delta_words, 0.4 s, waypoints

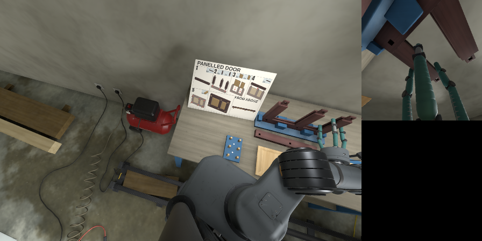R 786 757 308, 29 0 96, -96 0 29, 78. Base. Camera 1713, 0 91 41, 100 0 0

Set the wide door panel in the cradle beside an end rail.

R left 2 up 1 near 6 B500500500
